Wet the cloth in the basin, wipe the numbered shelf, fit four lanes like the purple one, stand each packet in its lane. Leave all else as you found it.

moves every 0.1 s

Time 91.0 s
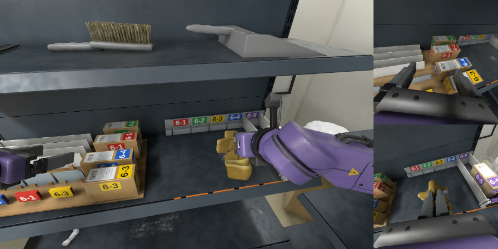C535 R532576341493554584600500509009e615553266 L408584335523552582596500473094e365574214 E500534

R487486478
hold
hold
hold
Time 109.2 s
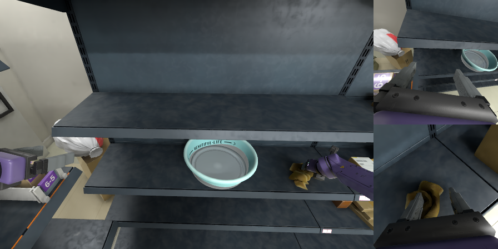C535 R646662385532576556586500450064e612584280 L408584335523552582596500473094e365574214 E500534

R491473482
R489469480
R487472481501498500500
R486478484502494499500
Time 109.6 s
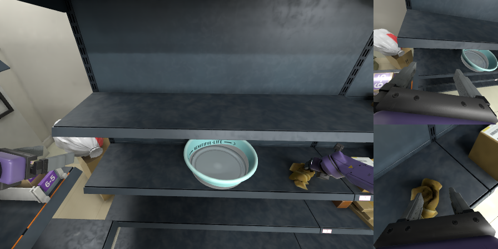C535 R643653379533576556587500450064e618577272 L408584335523552582596500473094e365574214 E500534

R482484486505489498500
R478488486508484498529
R471489485511480497500
R466489483512478498500
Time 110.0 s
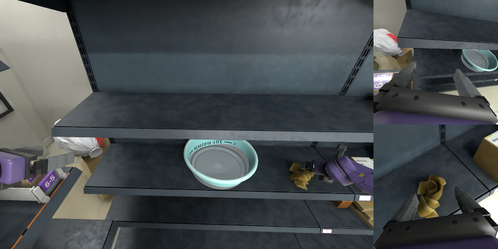C535 R637649375526571565593501463093e624577261 L408584335523552582596500473094e365574214 E500534

R461489482513477498500
R458489481513477499500
R454489481514477499500
R452488481514478500500
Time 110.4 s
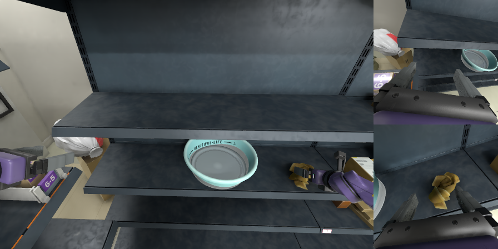C535 R624645369509561579599502487093e628581248 L408584335523552582596500473094e365574214 E500534

R449487480514478500500
R447486480513478501500
R444484480513477502500
R441482480513477502500
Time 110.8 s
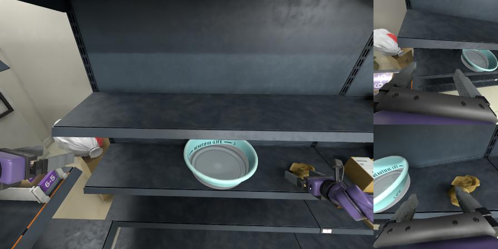C535 R608641363489549587599503511093e630585238 L408584335523552582596500473094e365574214 E500534

R439480480513477503500
R437479479514477504500
R436477479513478505500
R435476479513478505500
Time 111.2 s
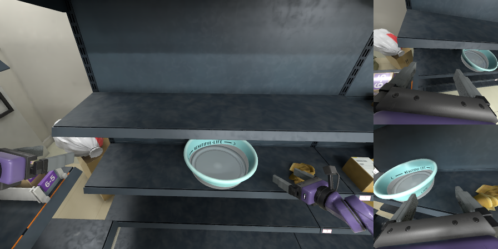C535 R589634357466535587594502535093e630586233 L408584335523552582596500473094e365574214 E500534

R435476479512478506500
R434476479512477506500
R434476478512477507500
R435476478512477508500
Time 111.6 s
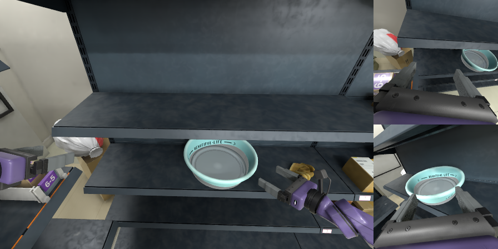C535 R568627350444521580582502557093e630586234 L408584335523552582596500473094e365574214 E500534

R436476478511478509500
R436476478511478510500
R437476478510478510500e496497529
R438476477510478511500e495500532 Le499503501
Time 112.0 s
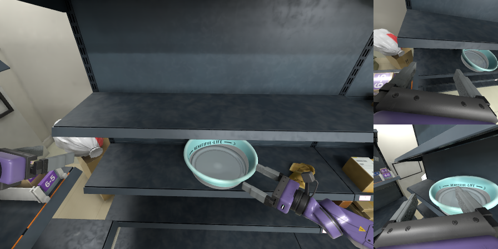C535 R548619344425505566566501575093e630584241 L408584335523552582596500473094e365574214 E500534

R439477477509478511500e493501533
R442478478508480512500
R451481481507483510500
R463486485505487508500
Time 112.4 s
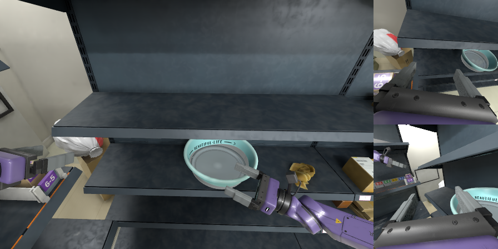C535 R529612337413490548548500588093e628585251 L408584335523552582596500473094e365574214 E500534

R478491491503492505500
R489495495
hold
hold
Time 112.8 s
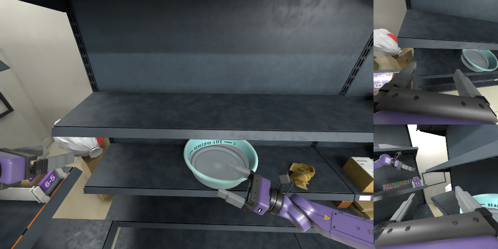C535 R524610335410485541542500591093e626585255 L408584335523552582596500473094e365574214 E500534

hold
B499500500
B490500500
B476500500
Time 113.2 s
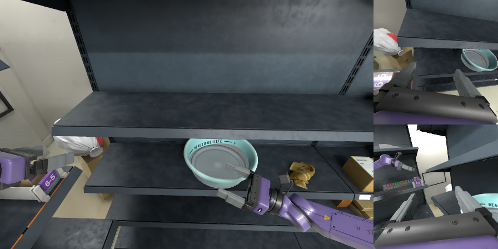C535 R524610334410485541542501591093e626585255 L408584334523552582596500473094e365574213 E500534

B464500500
B463500500
B473500500
B489500502
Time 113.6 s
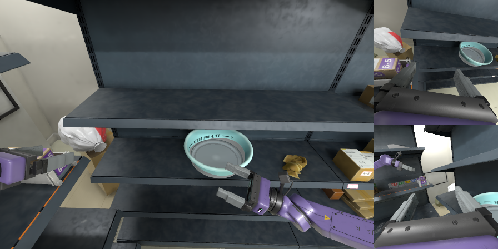C534 R524609335410485541542499591093e626585258 L408583335523551583596500473094e365575217 E500534

B499500509
B502500521
B501500534
R498498496 L498498495 B500500545
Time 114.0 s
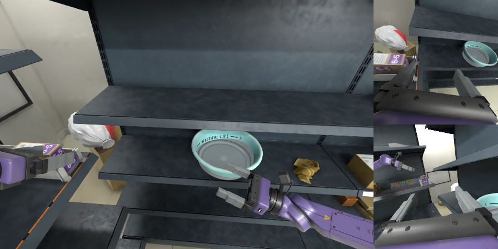C535 R524610334410485541542500591093e627585253 L408584335523552582596500473094e364574216 E500534

B500500555
R499501501500499500500 B500500564
R499501502 L499501501 B500500571
B500500577
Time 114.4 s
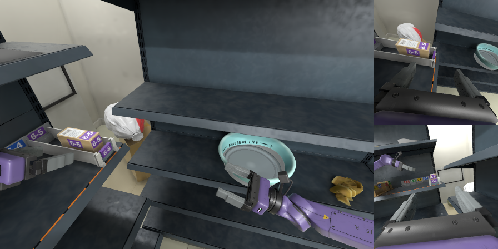C535 R523610334410485541541500591093e627585252 L408584334523552582596500473094e364574217 E500534

B500500581
R499499499 L499499498 B500500584
B500500585
B500500584
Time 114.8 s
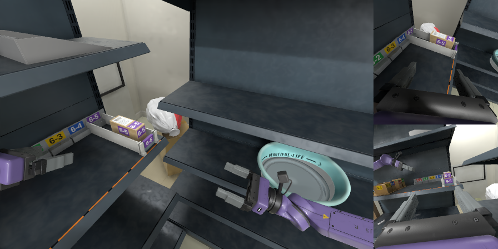C535 R523610335410485540541500591093e627585252 L408584334523552582596500473094e365574217 E500534

B500500581
B500500575
B500500569
B500500561
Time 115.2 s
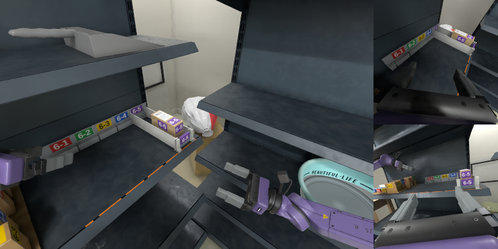C535 R523610335410485540541500591093e627585253 L408584334523552582596500473094e365574216 E500534

R501500500 B500500553
L501500501 B500500542
B500500530
R502500500 B500500518
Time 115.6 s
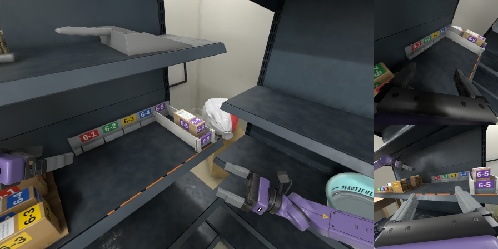C535 R523610335410485540541500591093e627585255 L408584335523552582596500473094e365574214 E500534

L502500501
R502500500500501500500
hold
hold
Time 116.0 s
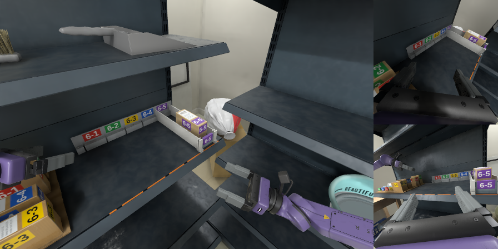C535 R523610335410485541542500591093e626585256 L408584335523552582596500473094e364574214 E500534

hold
L491500494500502500500
L482501488499504500500
L466502479498507501500
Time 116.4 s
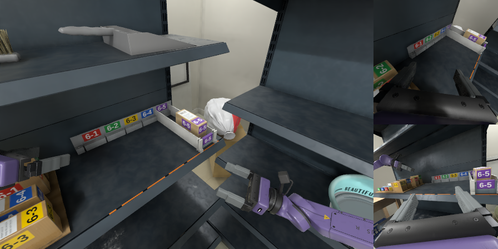C535 R523610335410485541542500591093e626585255 L405584333525552582596500471094e365575211 E500534

L456504471497509501500
L448505466497511501500
L445507463497512500460e515511467
L443508462498513500460e513510475
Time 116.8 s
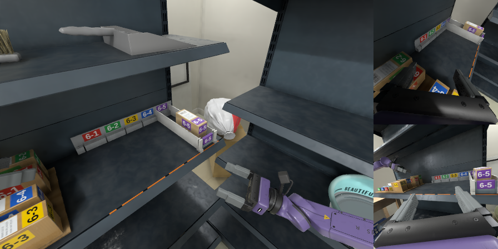C535 R524610335410485541542500591093e626585256 L389586323533555577592500461077e369578201 E500534

L443509461498513501460e511508480
L443509461498514501462e508505486
L443510460498514501500
L443512460498514501500
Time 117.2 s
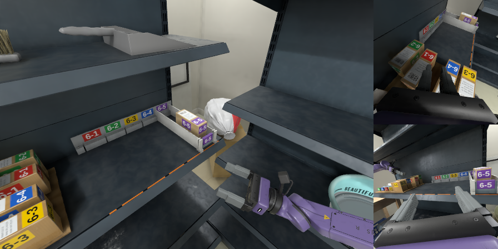C535 R524610335410485541542500591093e626585256 L371589311543556570585500448023e372580195 E500534

L443513460498514501500
L444513460498514501500
L444514459498513501500e495489509
L445515459498513502500
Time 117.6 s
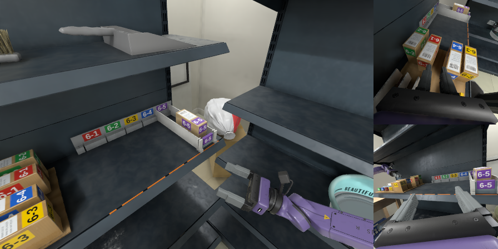C535 R524610335410485541542500591093e626585256 L353593298553558563577500436023e372580196 E500534

L445515458498512502500
L446514459497512503500
L449514461497511503500
L458512467497509502500
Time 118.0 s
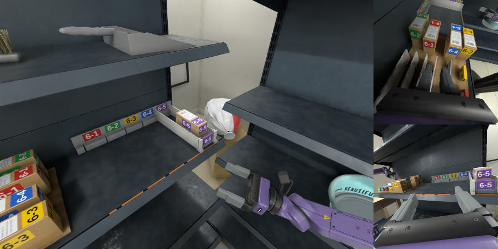C535 R524610335410485541542500591093e626585256 L336597285559560555568501427023e369575202 E500534

L468509475498507502500
L481506485
hold
hold
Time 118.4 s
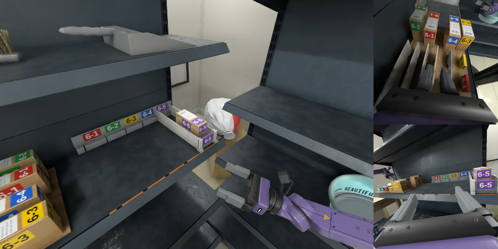C535 R524610335410485541542500591093e626585256 L330599280560561551564501423023e367573207 E500534

L500501499499501500500
hold
L500500500
hold
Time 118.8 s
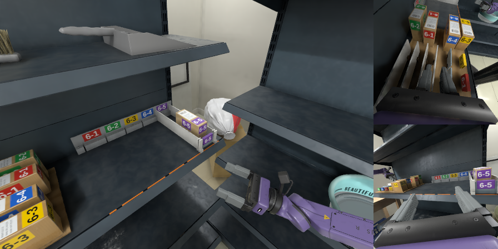C535 R524610335410485541542500591093e626585256 L330599280561562550564500423023e367573207 E500534

hold
hold
L499503499498500503500
L498507499495500506500
L498513498493500508500e502495497
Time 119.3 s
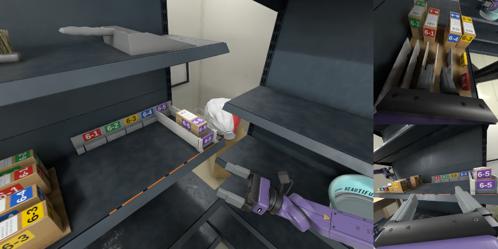C535 R524610335410485541542500591093e626585256 L330600280559565549564500423023e367572207 E500534

L498520498493500509500e501495497
L499527499495500506500
L499531499
L499530500
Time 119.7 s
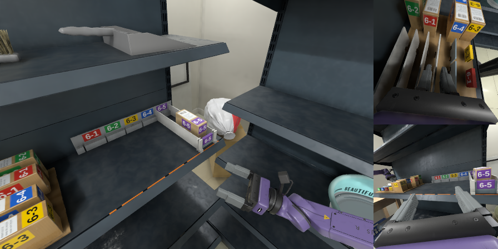C535 R523610335410485541542500591093e626585256 L329608280554571545564500423023e367572206 E500534

L500525500
L500516500
L501508500
hold
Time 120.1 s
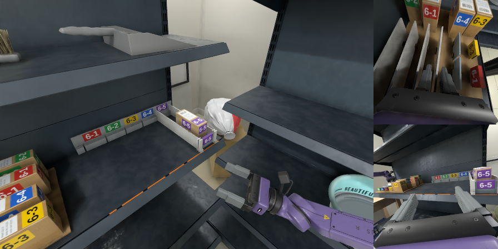C535 R524610335410485541542500591093e626585256 L329614280554571545564500423023e367574206 E500534

hold
hold
L500500500500500500477
hold
L500500500
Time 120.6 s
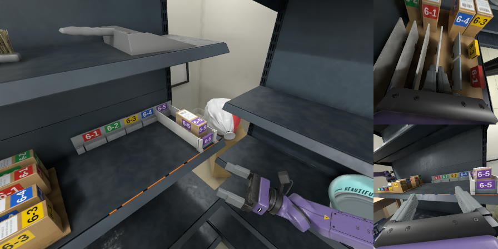C535 R524610335410485541542500591093e626585256 L329614280554571545564500423007e367574206 E500534

hold
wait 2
L500490500
L500478500
L500464500
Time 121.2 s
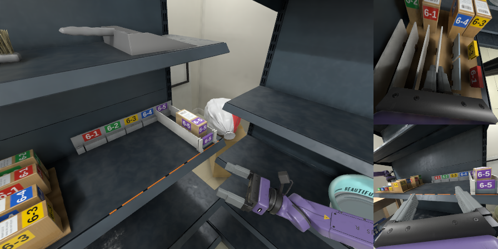C535 R524610335410485541542500591093e626585256 L329612280554571545564500423007e368574206 E500534

L500456500e500487504
L499453499e500485506
L499454499e499484508
L503463501501499499500e501488503
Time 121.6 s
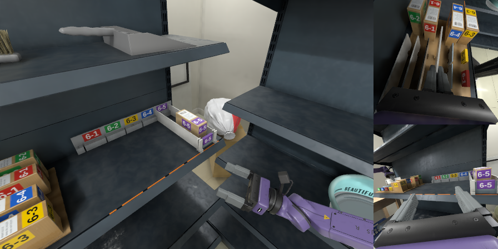C535 R523610335410485541542500591093e626585256 L329598279554571545564500423007e367569207 E500534

L511472504502496498500
L525479509504493496500
L540480513506490494500
L556482516506489493500
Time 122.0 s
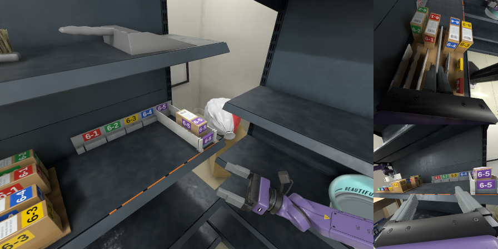C535 R524610335410485541542500591093e626585256 L335590282553568550568500427007e370570203 E500534

L567484517505490492500e520525460
L574487517504492493500e519524466
L576489518503494493500e519521470
L577491518502495494500
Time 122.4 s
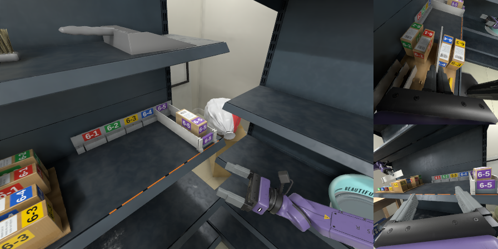C535 R523609335410485541542500591093e626585256 L356585287553562559575499434007e375577191 E500534

L577493519502497495500
L576496519501498495500e509516489
L576497520e505514494
L575497522500500497500e500508500
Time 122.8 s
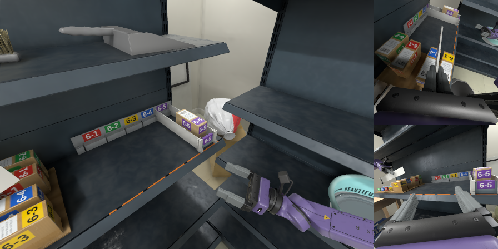C535 R524610335410485541542500591093e626585256 L380584293554558561577495437007e379583187 E500534

L575497523500501498500e495507505
L573498524500501498500e490503513
L571499525499502498500e485497519
L568499526e481494527
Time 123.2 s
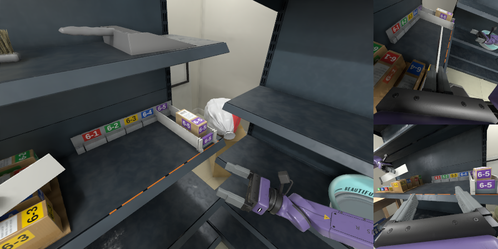C535 R523610335410485541542500591093e626585256 L403583300555557561577494436007e376584190 E500534

L566500528499501500500e477489534
L565500531e475487543
L565501533499500501500e473484554
L564501538498499501500e472482569
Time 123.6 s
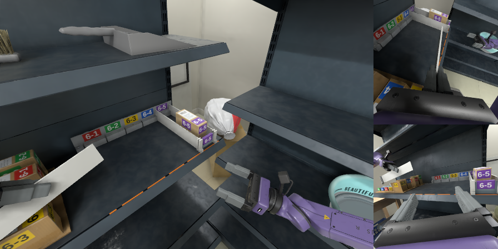C535 R524610335410485541542500591093e626585256 L423583309555559559577493436007e369580202 E500534

L563502542498497501500
L561502548497494502500
L558502552497491502500
L553502558497487502500e504508619
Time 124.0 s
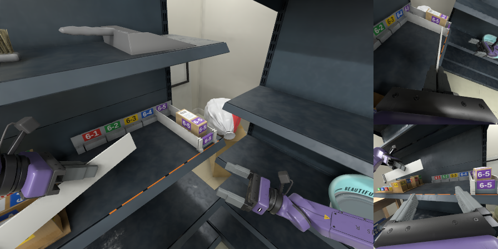C535 R524609335410485541542500591093e626585256 L442584323551562559580493440007e362577231 E500534

L547503563498482503500e518506615
L538504564498478503500e530502605
L529505564497475504500
L520505561497473504500
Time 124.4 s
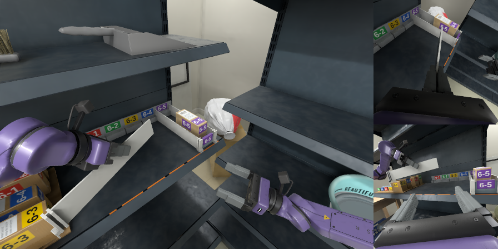C535 R523610335410485541542500591093e626585255 L455585342536566566590493458007e368579264 E500534

L514506558497473504500
L509508555498473504500
L505509553498473504500
L503511552498473504500
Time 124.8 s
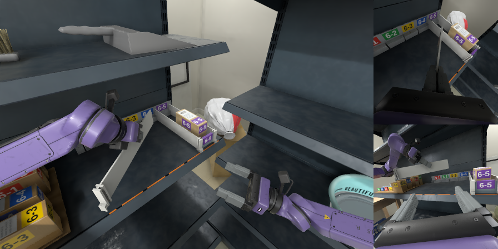C535 R523609335410485541542500591093e626585255 L459587360513569571599496485007e381575283 E500534

L501511551498473503500
L500513550498473503500
L499515549498473503500e547495532
L499517548499473502500e550496530
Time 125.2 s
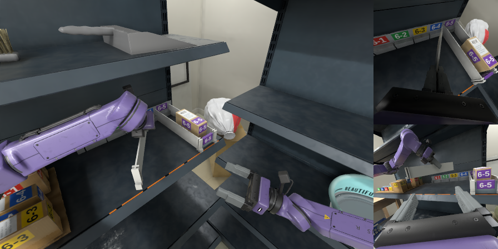C535 R523609335410485541542500591093e626585255 L459591376491571570599499514007e395571294 E500534

L500519548499473502500e554499528
L500522549500473502500
L500523549500474501500
L501526549500474501500
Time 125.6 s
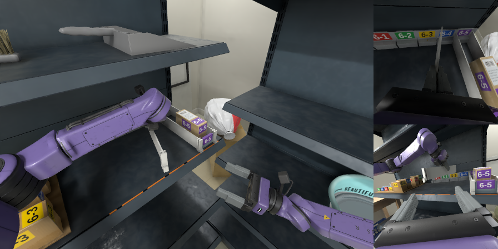C535 R523610335410485541542500591093e626585256 L459598391470572563591501542007e413571302 E500534

L501527547501475500500
L502525539501479501500
L502520530502484501500
L501513517
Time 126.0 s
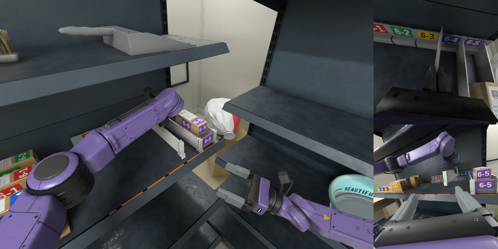C535 R523610335410485541542500591093e626585255 L460605404456572554578500563007e436574306 E500534

L500507508501495500500
hold
hold
hold
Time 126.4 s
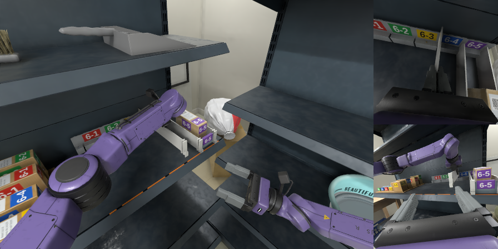C535 R524610335410485541542500591093e626585256 L460607407454571553575500566007e443575305 E500534

hold
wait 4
L498505501
L496511503
L496518503
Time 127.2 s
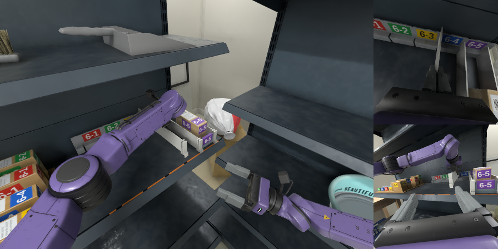C535 R523610335410485541542500591093e626585256 L459608407453571553575500566007e443576305 E500534

L498521501
L500521500
L500519499
L500517499
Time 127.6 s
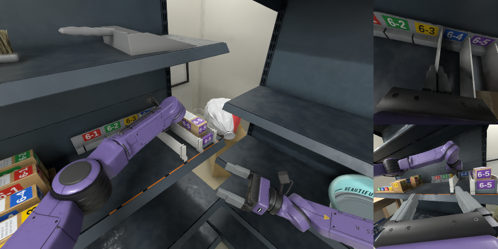C535 R523610335410485541542500591093e626585256 L459615407453571553575500566007e443579306 E500534

L500515499
hold
L500505500
hold
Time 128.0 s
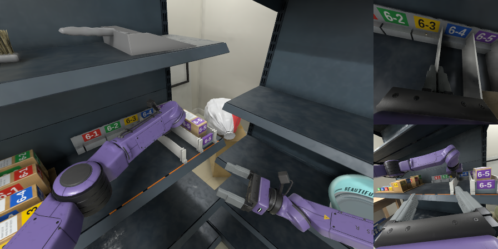C535 R523610335410485541542500591093e626585256 L459618407453571553575500566007e442581306 E500534

hold
hold
L500502500500500500516
hold
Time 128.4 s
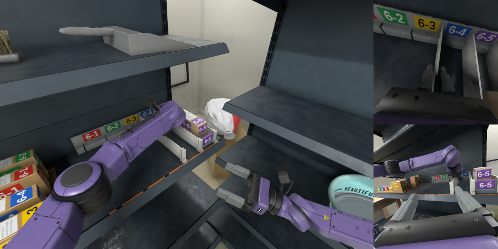C535 R523610335410485541542500591093e626585256 L459619407453571553575500566023e442581306 E500534

hold
hold
L500497500
L500489500
L500478500
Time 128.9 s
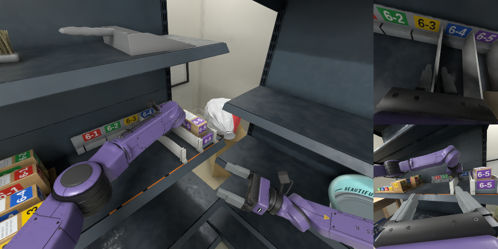C535 R523610335410485541542500591093e626585256 L459618408453571553575500566023e442581306 E500534

L500468500
L500462499
L500463499
L500467500
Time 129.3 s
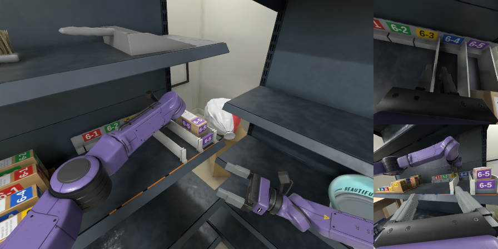C535 R523610335410485541542500591093e626585256 L459608407453571553575500566023e443576305 E500534

L500478500
L500487500
hold
hold
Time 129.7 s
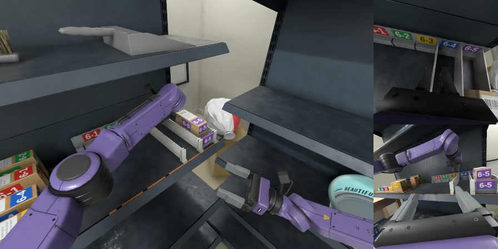C535 R523610335410485541542500591093e626585256 L459602407453571553575500566023e445573305 E500534

hold
hold
B500500505
B500500520
R499500500 L498500500 B500500538
